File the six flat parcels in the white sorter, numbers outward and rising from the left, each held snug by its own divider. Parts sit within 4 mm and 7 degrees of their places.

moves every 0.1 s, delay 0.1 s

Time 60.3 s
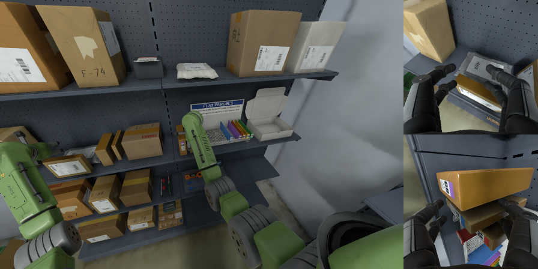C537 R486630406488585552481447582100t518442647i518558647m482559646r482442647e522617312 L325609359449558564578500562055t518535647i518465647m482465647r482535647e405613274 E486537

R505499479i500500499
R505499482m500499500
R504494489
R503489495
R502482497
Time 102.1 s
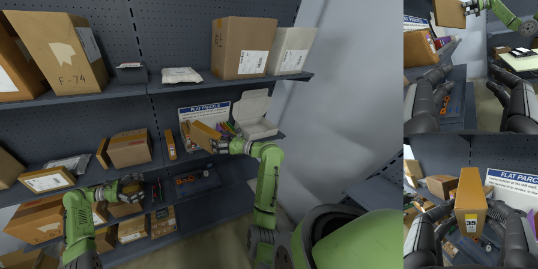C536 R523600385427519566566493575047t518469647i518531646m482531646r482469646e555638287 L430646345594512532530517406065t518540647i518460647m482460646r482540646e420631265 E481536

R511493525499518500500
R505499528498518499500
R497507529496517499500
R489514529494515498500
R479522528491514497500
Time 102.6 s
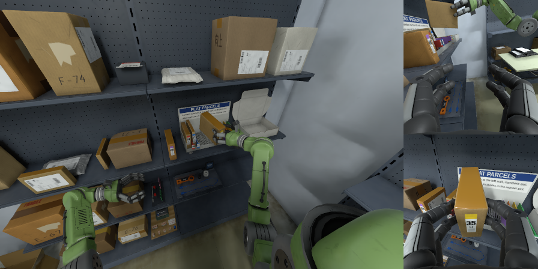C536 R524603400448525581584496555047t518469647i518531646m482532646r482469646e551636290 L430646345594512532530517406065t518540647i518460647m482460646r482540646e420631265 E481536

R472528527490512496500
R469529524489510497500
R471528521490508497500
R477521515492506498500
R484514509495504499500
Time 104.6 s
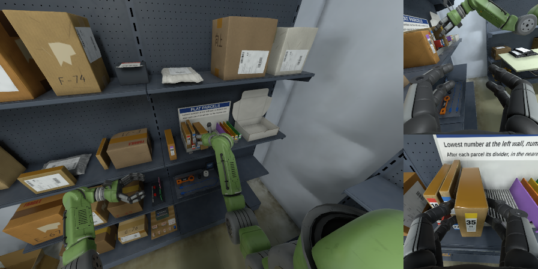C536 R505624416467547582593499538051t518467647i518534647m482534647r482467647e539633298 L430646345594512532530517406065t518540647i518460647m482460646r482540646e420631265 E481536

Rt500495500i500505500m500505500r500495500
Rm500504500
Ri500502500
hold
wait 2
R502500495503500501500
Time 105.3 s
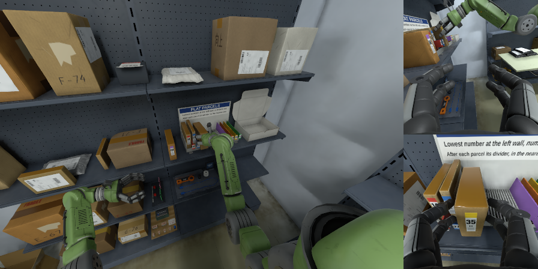C536 R505624416467547582593499538060t518462647i518538647m482538647r482462647e539633298 L430646345594512532530517406065t518540647i518460647m482460646r482540646e420631265 E481536

R504500491507500503500
R507501486512500505500
R508500482515500506500
R508501481516500507500
R508501483515500507500
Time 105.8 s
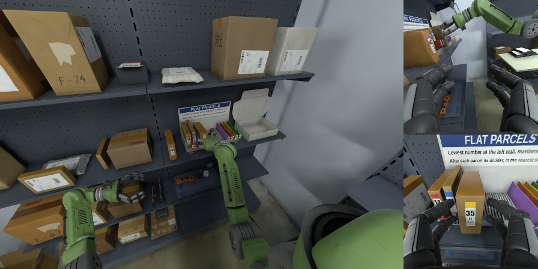C536 R508624410464529589593500538060t518462647i518538647m482538647r482462647e542642284 L430646345594512532530517406065t518540647i518460647m482460646r482540646e420631265 E481536

R507501487512499505500
R507500493509498503500
R512501500508497503500
R518502506507495503500
R520501509507494503500
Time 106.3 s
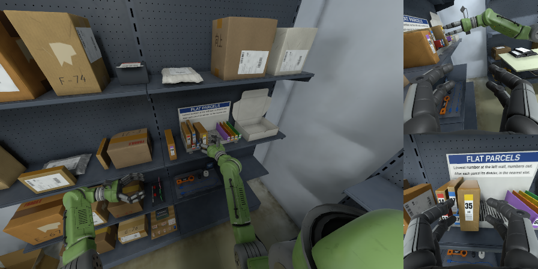C536 R513624406459509591591500541060t518462647i518538647m482538647r482462647e545646278 L430646345594512532530517406065t518540647i518460647m482460646r482540646e420631265 E481536

R519500509506494503500
R511500510504496502500
R503499512
R496499516501500501500
R492499519
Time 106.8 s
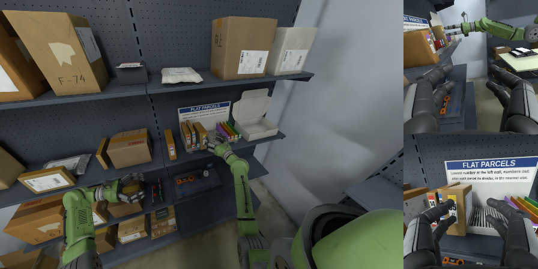C536 R518624413453500588588500547060t518462647i518538647m482538647r482462647e547645284 L430646345594512532530517406065t518540647i518460647m482460646r482540646e420631265 E481536

R490499518500500500500
R490499515
R491499512
R492499510
R496503506
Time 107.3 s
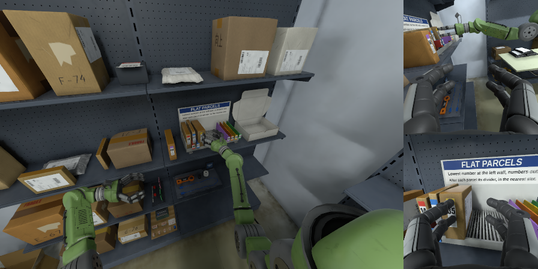C536 R513624422452500588588500548060t518462647i518538647m482538647r482462646e545642292 L430646345594512532530517406065t518540647i518460647m482460646r482540646e420631265 E481536

R499505502
R500505500
hold
hold
hold
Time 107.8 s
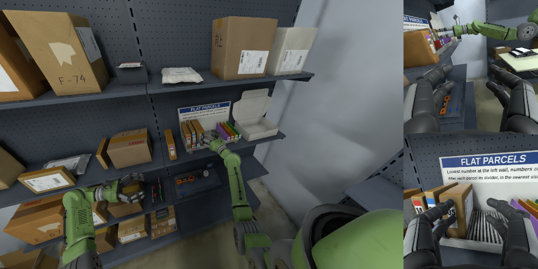C536 R512626423453500588588500547060t518462647i518538647m482538647r482462646e545642292 L430646345594512532530517406065t518540647i518460647m482460646r482540646e420631265 E481536

hold
R503495491
R507492484t500503500i500497500m500497500r500503500
R510493486497500499500t500509500i500491500m500492500r500508500
R513494493495501497500t500512500i500488500m500488500r500512500
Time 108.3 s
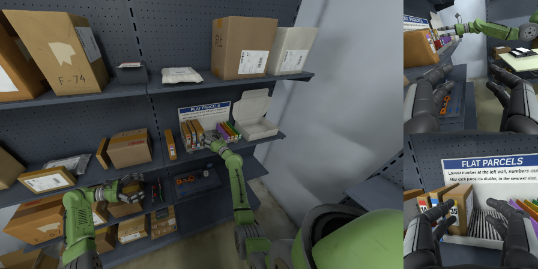C536 R514624419453502588588500547053t518466647i518535647m482535647r482465647e546643289 L430646345594512532530517406065t518540647i518460647m482460646r482540646e420631265 E481536

R517495499492502496500t500512500i500488500m500488500r500512500
R521497503488502494500t500512500i500487500m500488500r500512500
R526496505485502493500t500512500i500487500m500488500r500512500
R529495505484503493500t500506500i500494500m500489500r500511500e508487523 Le499498501
R530495504484503493500t500505500i500494500m500494500r500505500
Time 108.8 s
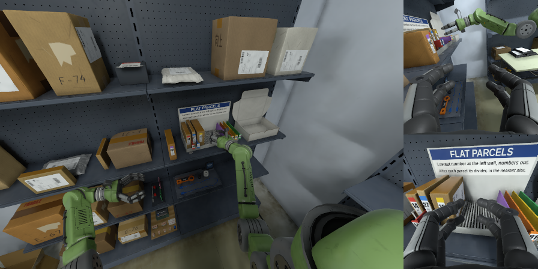C536 R528623421458529586590501543017t518484647i518517647m482516647r482484647e549638295 L430646345594512532530517406065t518540647i518460647m482460646r482540646e420631265 E481536

R529494504483503492500t500501499i500498499m500498499
R529495504483503492500t500505499i500492498m500494498r500505498
R529496505483503492500t500502500i500498500m500499500r500502500
R528497506483502493500t500502499i500496499m500496499r500504499
R527498506483502493500t500499501i500501501m500501501r500500501
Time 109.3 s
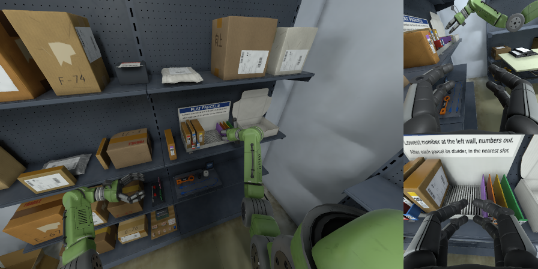C536 R542622424467556576592501539008t518488646i518512646m482512646r482487646e554625310 L430646345594512532530517406065t518540647i518460647m482460646r482540646e420631265 E481536

R527500508483503493500
R526502510483503493500t500499501
R526505513483503493500i500501500
R524508514484503493500
R520509514487502494500
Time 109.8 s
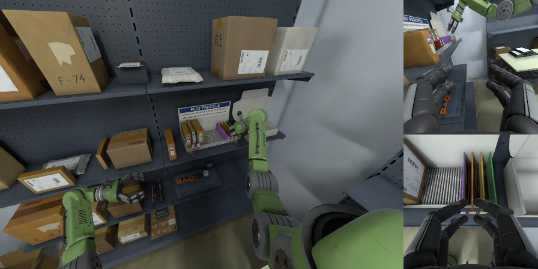C536 R556625430479581555594501534010t518487647i518513647m482512647r482487647e558606325 L430646345594512532530517406065t518540647i518460647m482460646r482540646e420631264 E481536

R515509511490501496500
R508509507494501497500
R502509504
R499506501
hold
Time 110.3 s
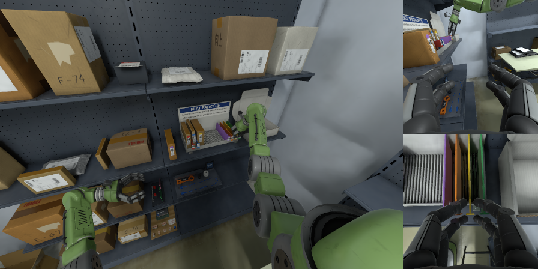C536 R561631434483587547594500533010t518487647i518513647m482512647r482487647e559597330 L430646345594512532530517406065t518540647i518460647m482460646r482540646e420631264 E481536

hold
hold
R500499498
hold
R500502498
R500506497
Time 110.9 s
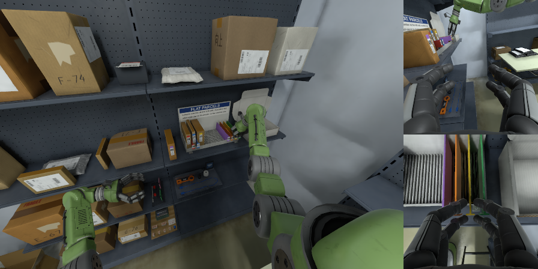C536 R561632434484587547594500533010t518487647i518513647m482512647r482487647e559597330 L430646345594512532530517406065t518540647i518460647m482460646r482540646e420631264 E481536

R500510497
R500510498
R500508499
R499505500
R499503500
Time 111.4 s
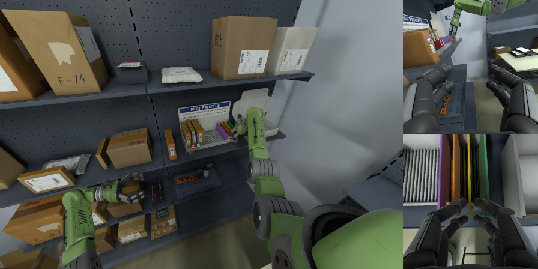C536 R561635434484586548594500533009t518487647i518512646m482512647r482487647e559599330 L430646345594512532530517406065t518540647i518460647m482460646r482540646e420631264 E481536

R499503500
hold
hold
Rt500506500i500496501m500495500r500505500
hold
Rt500506500i500495500m500494500r500506500
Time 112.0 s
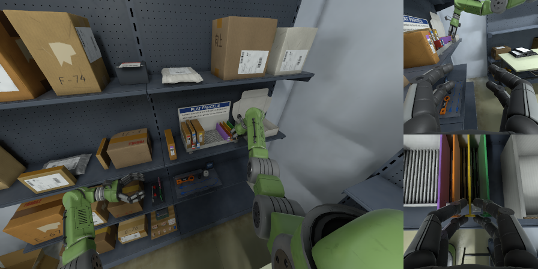C536 R561636435484586548594499533004t518490647i518510647m482511647r482488647e559599330 L430646345594512532530517406065t518540647i518460647m482460646r482540646e420631265 E481536

Rt500501500m500494500r500501500
R500501499t500511495i500485493m500484493r500515493
Rt500521488i500472483m500471482r500529482
Rt500528482i500463473m500461471r500540472
Rm500461472r500539473
Ri500464474
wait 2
R500493498
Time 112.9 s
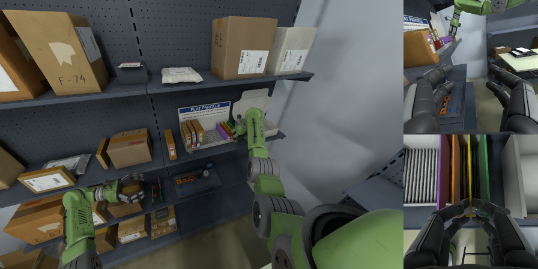C536 R561636435484587547594500533000t518494646i518507646m482510648r482490647e559599330 L430646345594512532530517406065t518540647i518460647m482460646r482540646e420631265 E481536

R500483497
R501470496501500501500t500520488i500471482m500468479r500533480
R501462494502500501500t500518490i500473485m500470482r500530483
R501461493503500500500t500521488i500470481m500467478r500533479
R500465493503500500500t500524486i500467478m500464475r500536476
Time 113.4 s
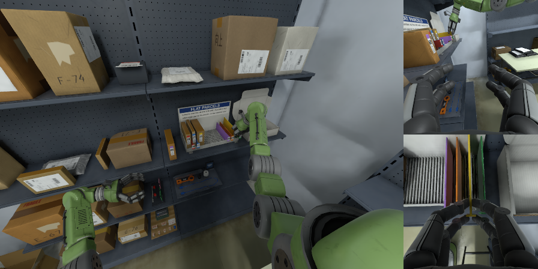C536 R561623433483586549594500533000t518493646i518507646m482510648r482490647e560595330 L430646345594512532530517406065t518540647i518460647m482460646r482540646e420631264 E481536

R496475493t500526484i500464475m500461472r500539473
R490484493 L500499499
R479493491
R470497489501500500500
R461500485
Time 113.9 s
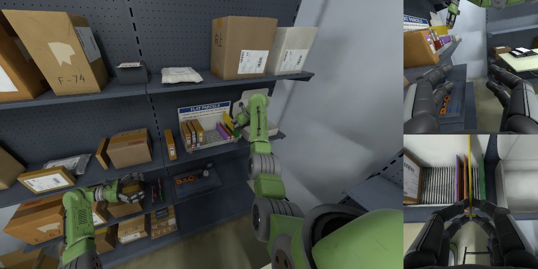C536 R553614429483585551594499533000t518494646i518507646m482510648r482490647e555595328 L430646345594512532530517406065t518540647i518460647m482460646r482540646e420631264 E481536

R455500483
R454506483e477518493 Le499498502
R456513484
R457520484
R457521485
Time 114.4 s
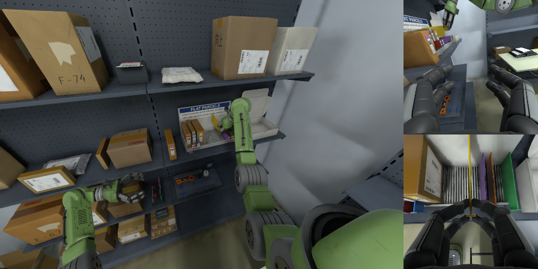C536 R530619421484584551594499533000t518494646i518507646m482510648r482490647e544606322 L430646345594512532530517406065t518540647i518460647m482460646r482540646e420631264 E481536

R460521486
R465518487t500520489i500471482m500467479r500533480
R473512490t500518490i500473484m500470481r500530482
R482507494
R492502497
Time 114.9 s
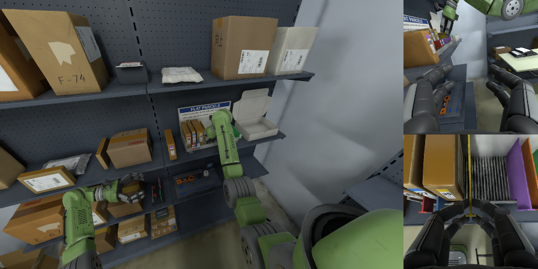C536 R514628416483584551594499533000t518493646i518507646m482510648r482490647e536612317 L430646345594512532530517406065t518540647i518460647m482460646r482540646e420631264 E481536

R499501498
hold
hold
hold
R500499499
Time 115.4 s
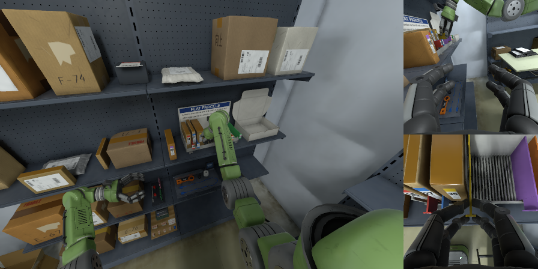C536 R512628415483584551594499533000t518493646i518507646m482510648r482490647e535612317 L430646345594512532530517406065t518540647i518460647m482460646r482540646e420631264 E481536

R499501500
R498503500
R498503501501500499500
R499503500
R500504499
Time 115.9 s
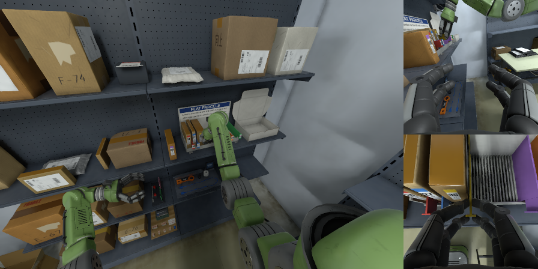C536 R511630416484584551594498533000t518493646i518507646m482510648r482490647e535613317 L430646345594512532530517406065t518540647i518460647m482460646r482540646e420631264 E481536

R500505498
R500505499500500500500
R500505499499500500500
R501505499
R501504499499500500500
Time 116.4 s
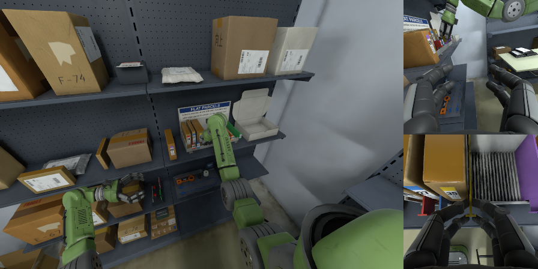C536 R511634416484585550594498533000t518493646i518507646m482510648r482490647e535614316 L430646345594512532530517406065t518540647i518460647m482460646r482540646e420631264 E481536

R500504499498500499500
R500504500498500499500
R500504500498500499500
hold
hold
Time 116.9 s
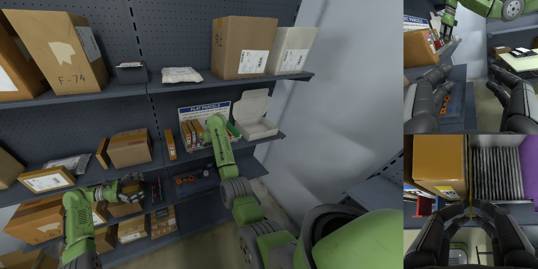C536 R511636417486587547594498533000t518493646i518507646m482510648r482490647e534613317 L430646345594512532530517406065t518540647i518460647m482460646r482540646e420631264 E481536

hold
Rt500513494i500480490m500478488r500522489
Rt500504498i500494497m500493497r500507497
Rt500499500i500501500m500501500r500499500
Rt500499500i500501500m500502500r500498500
Rt500499500i500501500m500503500r500497500
Rt500498499i500502499m500504500r500497500
Rt500495500i500505500m500506500r500496500
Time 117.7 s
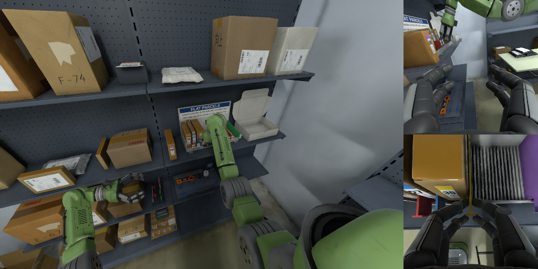C536 R511636417486587547594498533003t518490647i518510647m482512648r482487647e534613317 L430646345594512532530517406065t518540647i518460647m482460646r482540646e420631264 E481536

Rt500496500m500503500r500498500
Rt500497500m500501499
Rr500500499
Rm500499499
hold
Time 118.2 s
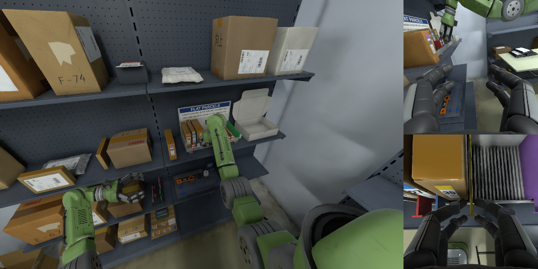C536 R511636417486587547594498533012t518486646i518514647m482515647r482486646e534613317 L430646345594512532530517406065t518540647i518460647m482460646r482540646e420631264 E481536

hold
hold
hold
hold
E503500
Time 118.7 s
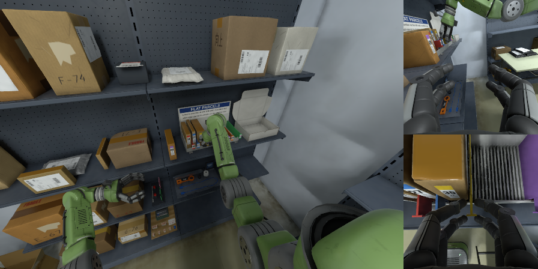C536 R511636417486587547594498533012t518486646i518514647m482514646r482485646e534613317 L430646345594512532530517406065t518540647i518460647m482460646r482540646e420631264 E481536

E519499
E548498
E582497
E608496
E620495
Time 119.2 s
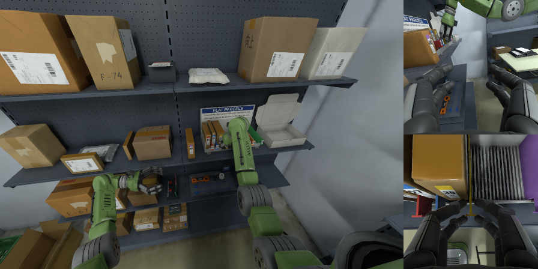C535 R575636403503587549600498498012t518486646i518514647m482514646r482485646e563613301 L475646363599512498496517402065t518540647i518460647m482460646r482540646e437631291 E501535

E614495
E590496
E555497
hold
hold
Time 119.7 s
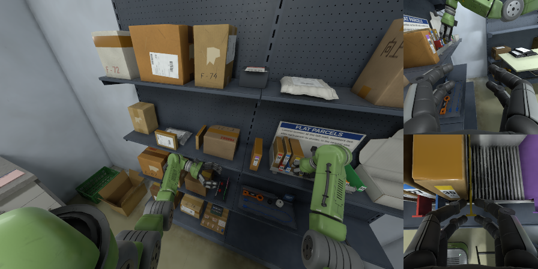C534 R634636364521587545592498462012t518486646i518514647m482514646r482485646e586613274 L526646364592512462460517410065t518540647i518460647m482460646r482540646e465632311 E523534

hold
hold
hold
hold
hold
hold
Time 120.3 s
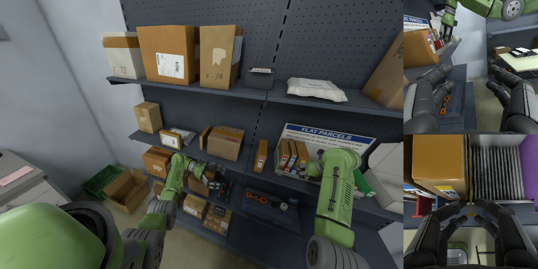C534 R636636363521587545592498461012t518486646i518514647m482514646r482485646e586613274 L528646364591512461459517410065t518540647i518460647m482460646r482540646e466632311 E523534

R498491496 L496497504499496500500t500497500i500503500m500503500r500497500
R496483491 L493495509499492501500t500491500i500509500m500509500r500491500
R494481485 L489494514498488501500t500488500i500512500m500512500r500488500
R492484480 L486492518497484501500t500499500i500502500m500502500r500498500
R492489479501499500500 L484490522497482501500t500495499i500507499m500507499r500493499
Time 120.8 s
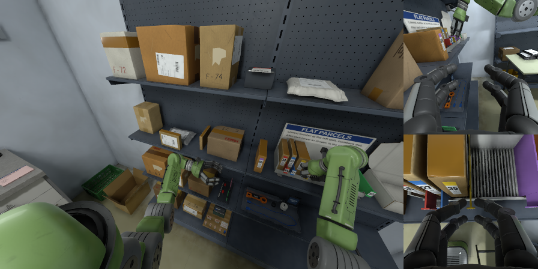C534 R633629356521587545592498461012t518486646i518514647m482514646r482485646e585613271 L523643372597513480478513403049t518532647i518468647m482468646r482532646e463634308 E523534

R493494479502498500500 L484490523497482501500t500497500i500503500m500502500r500498500
R494501476504496500500e497519482 L485491523496481501500t500495500i500505500m500504500r500496500e496503497
R495505473506495500500 L486491523496481501500t500499500i500503500m500502500r500498500e495506488
R495506475506495499500 L486491522497481501500t500495499i500509498m500508499r500492499e496508487
R496504480504496499500 L485490522497481501500t500499500i500501500m500501500r500499500
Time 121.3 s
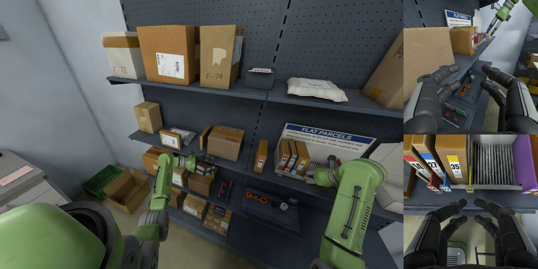C534 R630630345519582554595499468012t518486646i518514647m482514646r482485646e583623260 L515638386598515512512506401033t518526646i518476646m482475646r482525646e459636302 E523534

R498502488502498500500 L485489523497481501500t500496499i500505499m500505499r500495499
L485491524496481501500t500501501i500496501m500498501r500503501
L486491524496481500500i500497501m500498501
L486491523496481500500t500502501r500503501
L486490523496481501500
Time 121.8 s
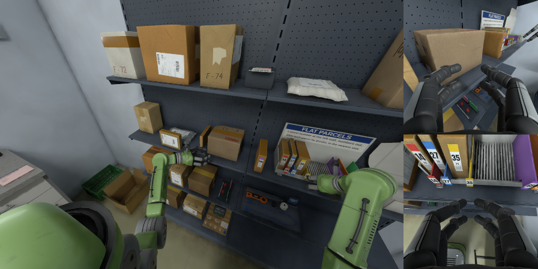C534 R630630343518581555595500469012t518486646i518514647m482514646r482485646e582625258 L507634399590517541541500409036t518526647i518474647m482474647r482526646e459638298 E523534

L486490522496481501500
L487490522496481501500
L487490523496481501500
L488491522497482501500
L489492520497484500500
